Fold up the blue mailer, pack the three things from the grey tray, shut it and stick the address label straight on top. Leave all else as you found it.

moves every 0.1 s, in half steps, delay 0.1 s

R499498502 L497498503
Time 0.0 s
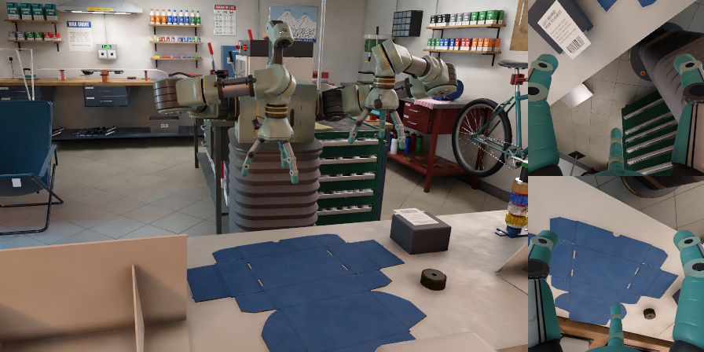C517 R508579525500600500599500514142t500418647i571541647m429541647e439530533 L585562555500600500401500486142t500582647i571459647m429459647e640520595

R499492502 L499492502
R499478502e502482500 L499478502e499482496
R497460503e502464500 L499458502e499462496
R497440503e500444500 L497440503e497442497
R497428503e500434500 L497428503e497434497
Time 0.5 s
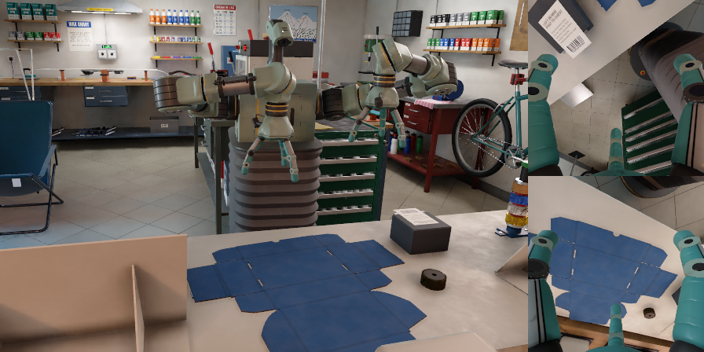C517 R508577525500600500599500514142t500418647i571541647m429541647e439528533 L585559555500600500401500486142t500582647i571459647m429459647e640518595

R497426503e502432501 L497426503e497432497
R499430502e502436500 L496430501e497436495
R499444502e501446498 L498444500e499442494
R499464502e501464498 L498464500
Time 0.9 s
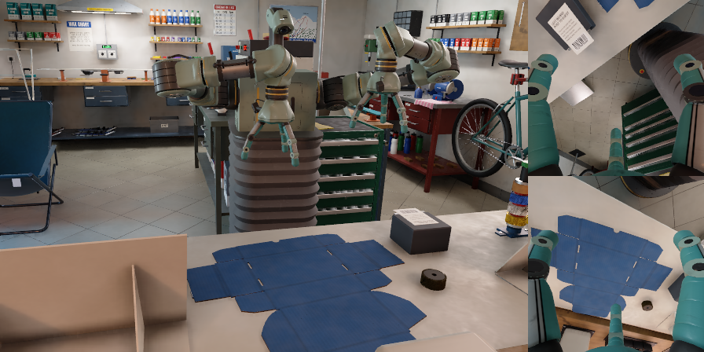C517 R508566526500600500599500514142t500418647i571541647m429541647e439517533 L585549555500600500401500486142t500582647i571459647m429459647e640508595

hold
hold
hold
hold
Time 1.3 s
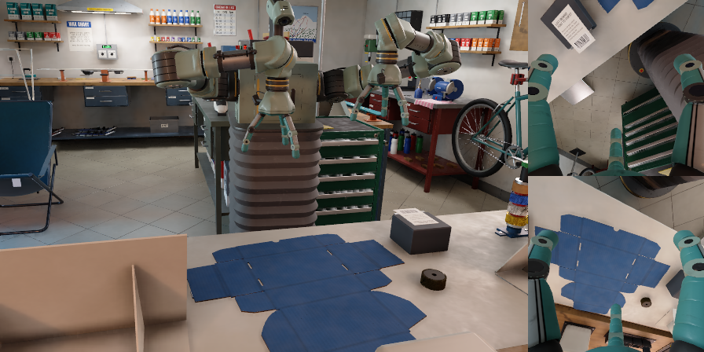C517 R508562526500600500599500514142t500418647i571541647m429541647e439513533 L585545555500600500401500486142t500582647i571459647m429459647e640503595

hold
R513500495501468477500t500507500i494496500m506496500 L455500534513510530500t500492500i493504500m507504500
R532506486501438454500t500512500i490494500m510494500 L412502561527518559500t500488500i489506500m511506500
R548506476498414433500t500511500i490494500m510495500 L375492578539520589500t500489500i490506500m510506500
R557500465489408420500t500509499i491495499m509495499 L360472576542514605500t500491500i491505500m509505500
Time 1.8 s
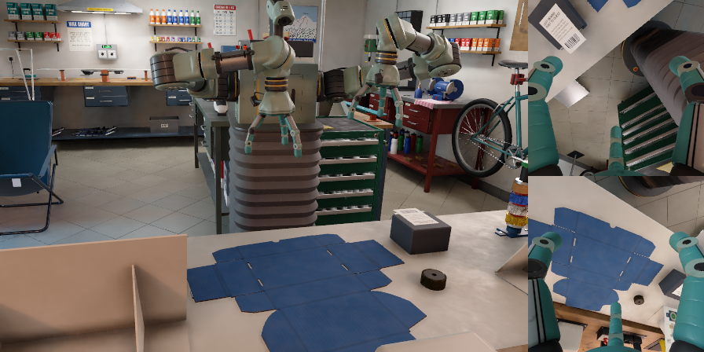C517 R510562525508600501597492525134t500425647i565537647m435537647e437515533 L580545558490599505401490490133t500575647i564463647m436463647e641506595

R558486453477412413500t500506500i491495500m509495500 L361440561544502613500t500494500i490506500m510506500
R557472441462420406500t500505500i490495500m509494500 L368410543545488617500t500495500i490506500m510506500e518592508
R547452424447434404500t500506500i490494500m510494500 L386384516547472614500t500495500i491506500m509506500
R533438409435450403500t500507500i490494500m510494500 L408366488550460611500t500493500i490506500m510506500
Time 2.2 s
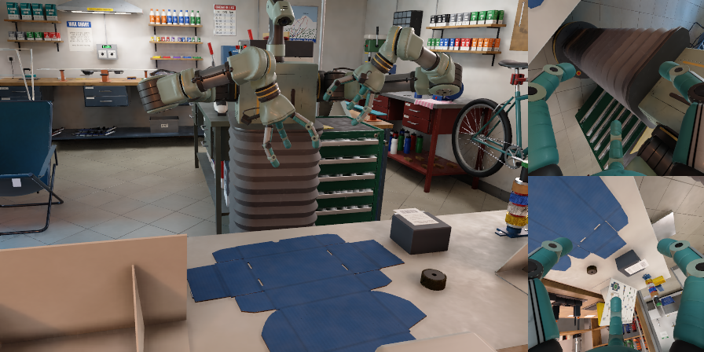C517 R521561519547588507563461567109t500435647i553531647m447531647e429531534 L558539569441576526419442487108t500565647i552470647m448470647e644521594

R510422388419468407500t500508500i490494500m510494500 L437358454555448606500t500492500i490505500m510505500
R484414370410488411500t500508500i490494500m510494500 L464360422557438599500t500492500i490505500m510505500
R451410349400508422500t500508500i490494500m510494500 L496372392562430592500t500491500i490506500m510506500
R426406341394526431500t500508500i490494500m511494500 L524390371566426585500t500491500i490506500m510506500
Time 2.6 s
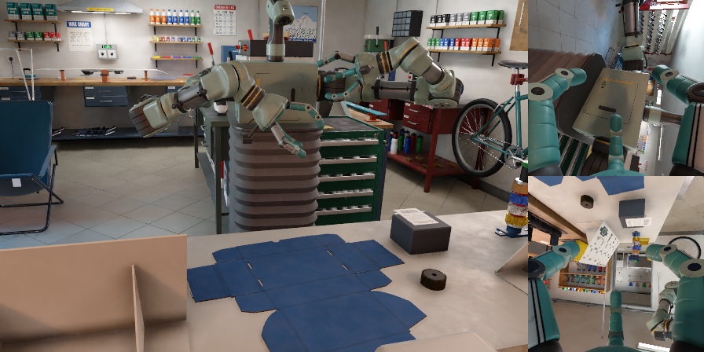C517 R526550503583555495526469591085t500444647i541524647m458524647e421547538 L545518565406526521467417455085t500556647i541476647m459476647e646531597

R423384354396540439500t500508500i489494500m511494500 L552418353572422575500t500492500i489506500m511506500
R435360378399546442500t500511500i490494500m510494500 L575448344578420567500t500489500i489506500m511506500
R443336409403548441500t500512500i495497500m505497500 L597486340585420559500t500488500i495503500m505503500
R443326438406548443500t500512500i496498500m504498500 L614514342581420554500t500488500i495503500m505503500
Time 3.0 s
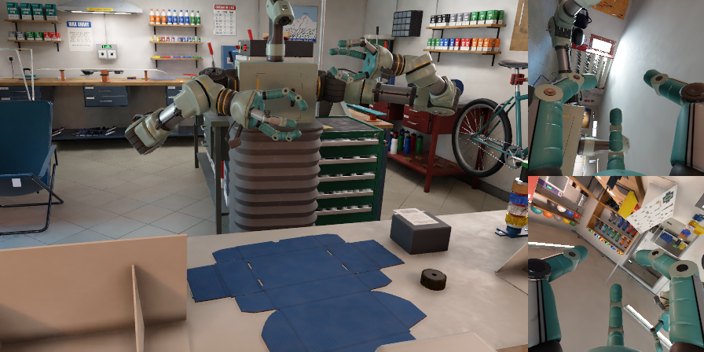C517 R516533479592512463536509593059t500455647i529517647m471517647e417560543 L550502543402485484522437426058t500545647i529483647m471483647e649538603

R436328466410546444500t500512500 L626518351553416540500t500488500
R429336489415544447500t500505498i491495497m509495497 L629506361518408522500t500494498i490506497m510506497
R424352510422540451500t500503500i499500500m501500500 L631488381491404506500t500496500i499501500m501501500
R424370525429536456500t500502500e593562500 L629476404479404497500t500498500
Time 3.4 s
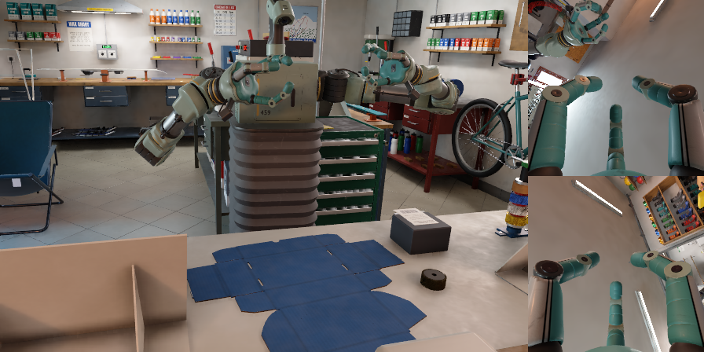C517 R507506470578465449562535570042t500469646i524514646m476514646e423568544 L568503518424476440565472429039t500530647i523487647m477487647e651537610

R422384536434534459500e580550499 L630470425476408494500i504498501m496498501e499496496
R430398534452526456500e635560498 L616484426492418502500e495492479
R437410522476518454500i501500500m499500500e599532494 L595516417521432519500e487484456
R450426508499508455500e532494488 L561546415542446529500
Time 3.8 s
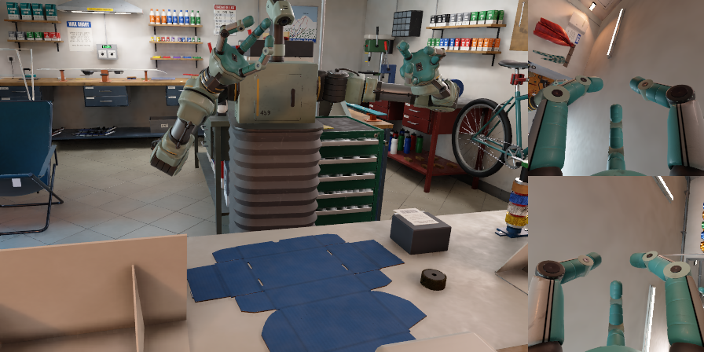C517 R496487474559433454580540545041t500471646i524515647m476515647e434575544 L589500503459469414589466470039t500528647i524487647m476486647e651536611

R460450496513502462500e437448489 L535568425553460530500
R463466491517502467500e396422489 L515578443553470522500
R461478485521504470500 L502584456556474517500
R462490472530508472500 L492608467569476512500
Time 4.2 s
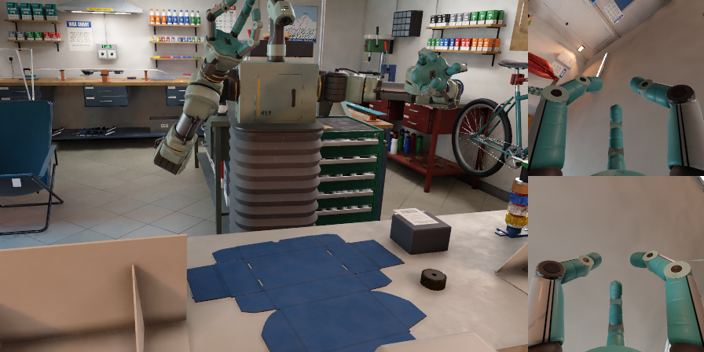C517 R489478473541423452588521542042t500471646i525514647m475514647e432571542 L598509491485485402598484487040t500528647i524486647m476486647e649532603

R462502456543512473500 L482636478584478506500
R464524439554516476500 L469660501600482498500
R468546430564518482500e465434492 L456670529610490487500
R473572431572520492500e468442496 L444660565614500476500
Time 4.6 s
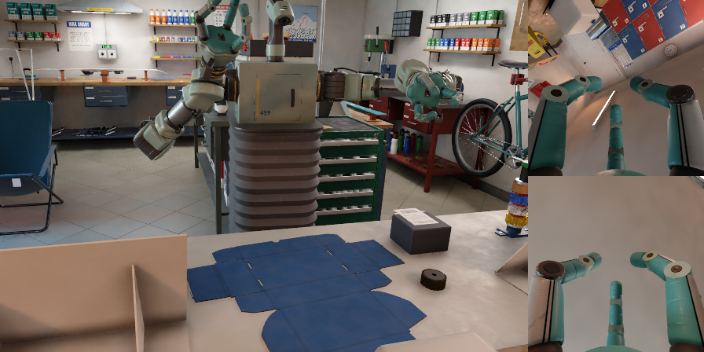C517 R483477467527428436592500540042t500471646i525514647m475514647e423561541 L597529486496523403600493495040t500528647i524486647m476486647e645527595

R478592435579522501500e476442494 L440646597616512469500
R483614449583520512500e477450498 L442618625616524461500
R490632461587518520500e483450496 L449592636610532461500
R495648481590514529500 L463556610583528469500
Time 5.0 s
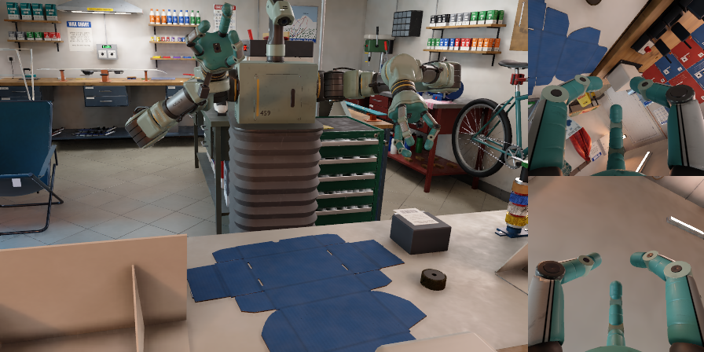C517 R479490456517457412595485526042t500471646i525514647m475514647e418552541 L589554498502574432598485486040t500528647i524486647m476486647e639517586

R500660500592510537500
R500668525593502545500
R500672549597496550500
R496668577598488556500 L499498506504502501500
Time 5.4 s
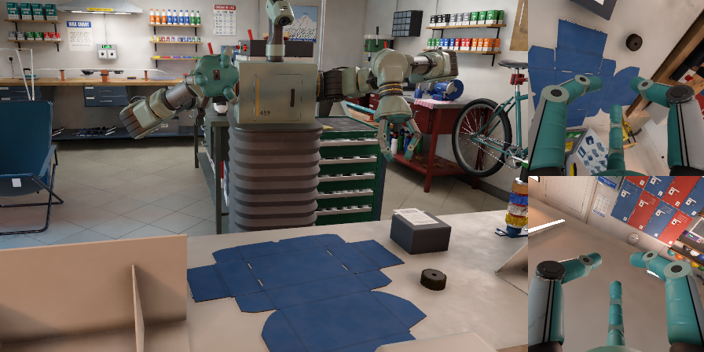C517 R478515453514504401599492514042t500471646i525514647m475514647e415546541 L584562512506592461593480468040t500528647i524486647m476486647e634509582

R492664601599480560500
R488652627599470560500
R483640646599462560500 L499498502500500500500
R477620664598454556500
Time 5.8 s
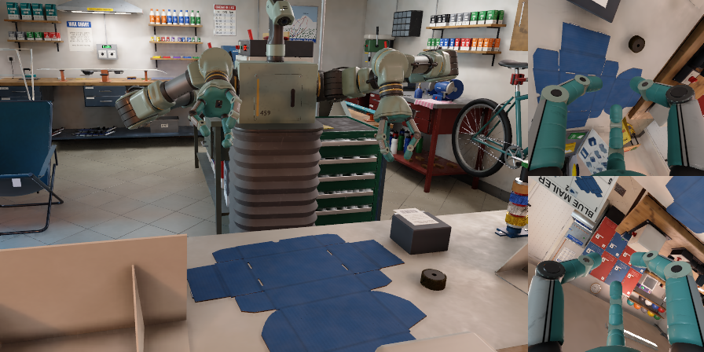C517 R477543466513555417596513523042t500471646i525514647m475514647e412540541 L584562512506593463592481467040t500528647i524486647m476486647e633509582

R474598669593450551500
R477562631571462536500
R487532581
hold
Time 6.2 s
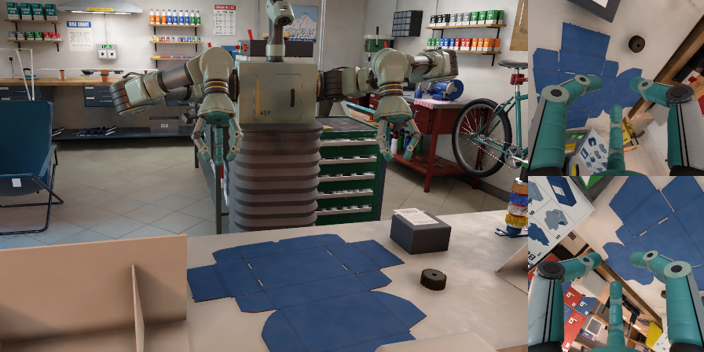C517 R474561491507589454582521553042t500471646i525514647m475514647e408531543 L584562512506593463592481467040t500528647i524486647m476486647e633509581

R499502513509496502500
hold
hold
hold
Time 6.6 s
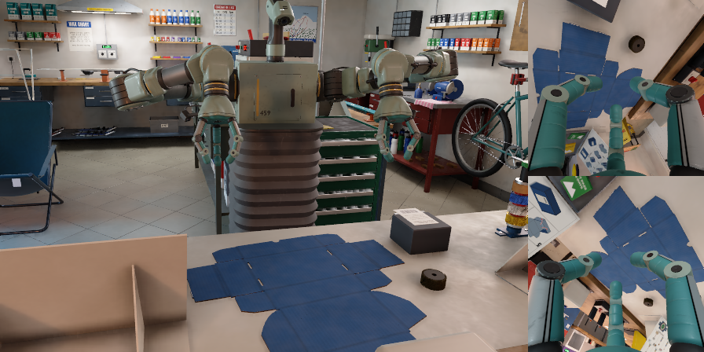C517 R473563495506593463579519559042t500471646i525514647m475514647e408529543 L584562512506593463592481467040t500528647i524486647m476486647e633509581

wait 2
R499496504 L499496504
hold
R499496506
L499496504
hold
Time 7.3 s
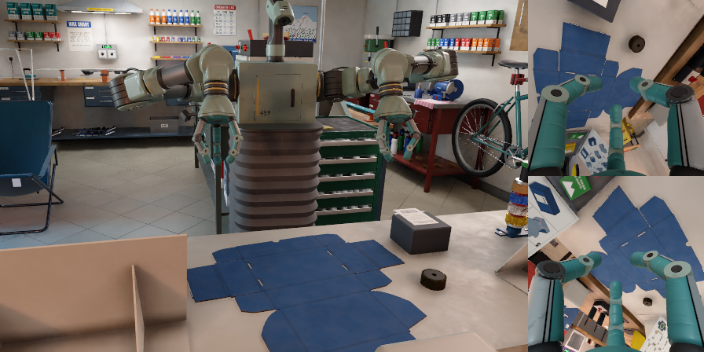C517 R473562495506593463579518559042t500471646i525514647m475514647e408529543 L584562512506593463592481467040t500528647i524486647m476486647e633509581

hold
hold
B502496502
B507485509
B514470519
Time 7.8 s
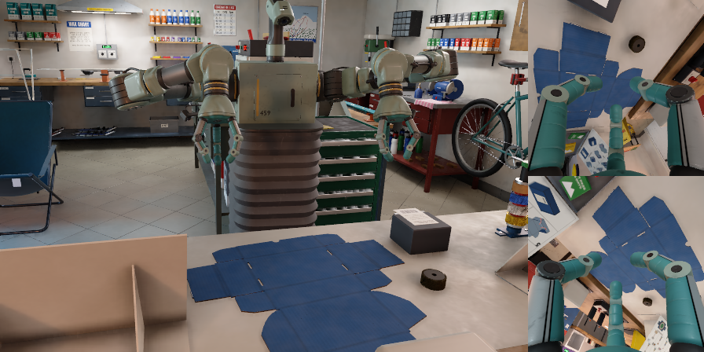C517 R473562496506593463579519559042t500471646i525514647m475514647e407529543 L584562512506593463592481467040t500528647i524486647m476486647e633509581

B519458527
R484504492 B521454528
B520458525
B515469518
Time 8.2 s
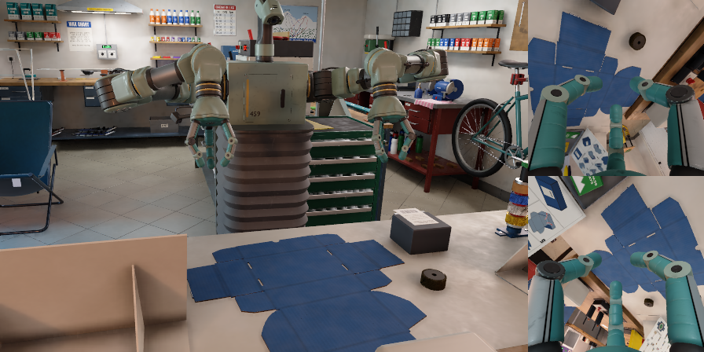C517 R468562484508593464575518564042t500471646i525514647m475514647e400530528 L578562508508593463594481473040t500528647i524486647m476486647e622509580

B507485510
hold
hold
hold
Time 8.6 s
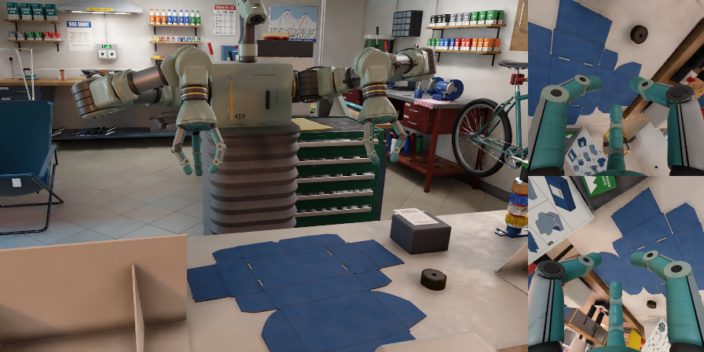C517 R465563477510593464573518566042t500471646i525514647m475514647e397528519 L574562505510593464595481476040t500528647i524486647m476486647e618509581

hold
hold
L488498493
hold
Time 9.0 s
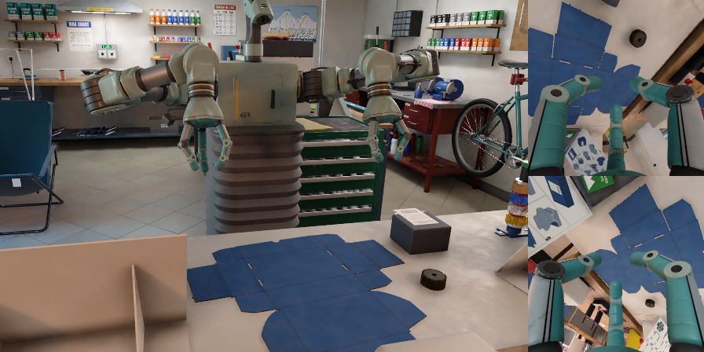C517 R467562479509593464573519566042t500471646i525514647m475514647e397529520 L576562507509593463595481476040t500528647i524486647m476486647e618509580

hold
hold
hold
hold
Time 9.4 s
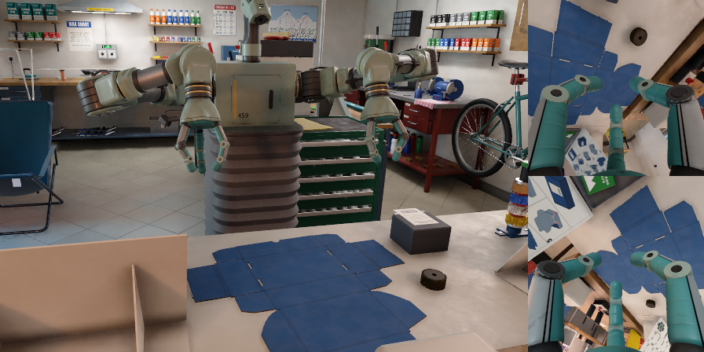C517 R466562478510593464573518566042t500471646i525514647m475514647e397529520 L575562506509593464595481476040t500528647i524486647m476486647e618509580

hold
hold
R512534474500498500500 L503534481500498500500
R526570448500496500500 L508570459502496500500
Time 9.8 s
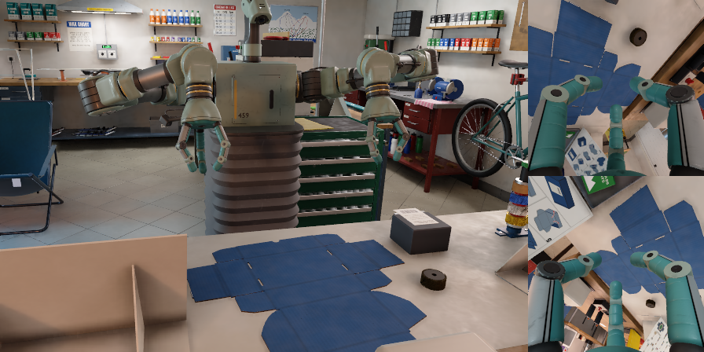C517 R467562478510593464573518566042t500471646i525514647m475514647e397529520 L576562506509593464595481476040t500528647i524486647m476486647e618509580

R541604422502494501500 L512606439502494501500
R545620408502492501500 L513620429502492501500
R546624404502492501500 L515624426502492501500
R545624407500492502500 L515622426502492500500
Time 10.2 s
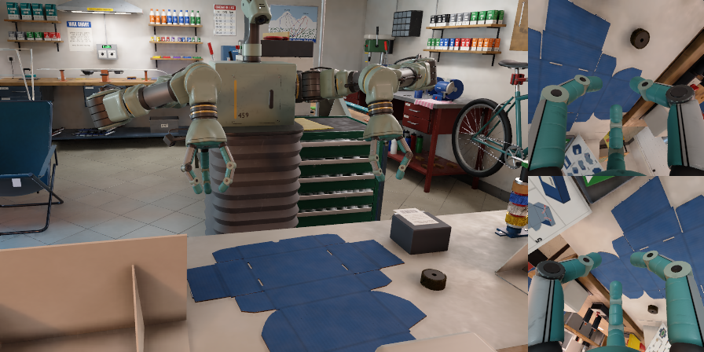C517 R471575469510593465571518568042t500471646i525514647m475514647e404539517 L577575498510593465596482478040t500528647i524486647m476486647e616517574

R543622409500492500500 L513620429500492500500
R544622411500492500500 L511620429500492500500
R543622409500492500500 L513622429500492500500
R542618413 L512616431500494500500
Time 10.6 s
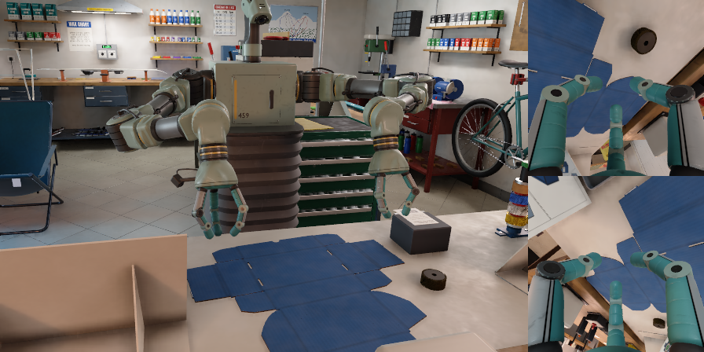C517 R479594454511594467568517572042t500471646i525514647m475514647e416552515 L579594487511594467597482482040t500528647i524486647m476486647e610529566

R532588437498496500500 L510586450500496500500
R518550465 L505550472
R505518488498498500500
hold
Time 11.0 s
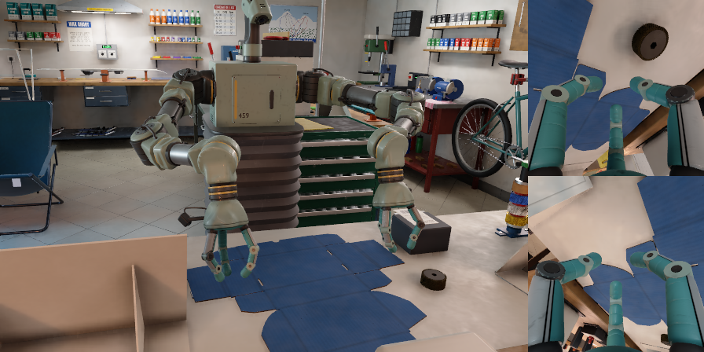C517 R484609443512594469566516573042t500471646i525514647m475514647e430558514 L581609478512594468597483485040t500528647i524486647m476486647e604539560

R499496502
hold
hold
hold
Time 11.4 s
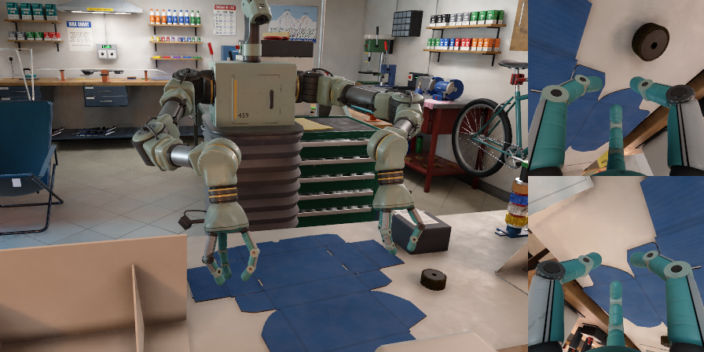C517 R484610442512594468565517574042t500471646i525514647m475514647e431558514 L581610478512594468597483485040t500528647i524486647m476486647e604539560

hold
R501538504 L499538504
R501576504 L499574506500498500500
R501596506 L499594506
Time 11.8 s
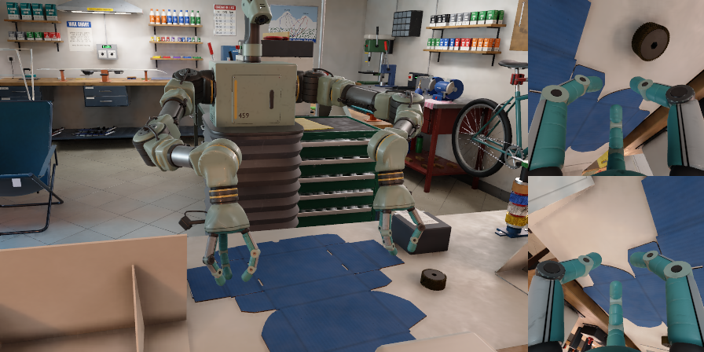C517 R485610442512594468565517574042t500471646i525514647m475514647e431558514 L581610477512594468597483485040t500528647i524486647m476486647e604540560

R501584504 L499584504
R499560502 L499562502
R499542504 L499542504e484524492
R497522505 L497524505
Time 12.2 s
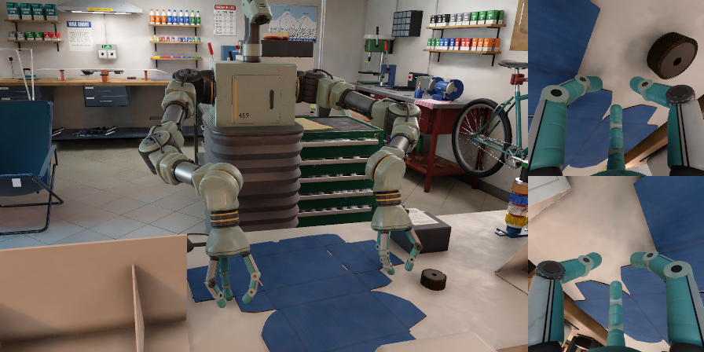C517 R485624442512594468565517574042t500471646i525514647m475514647e434565517 L581624477512594468598483486040t500528647i524486647m476486647e601548559

R497512505
Li503498502
Ri504503502 L500508500i505497502
Ri505503503 Li506496503
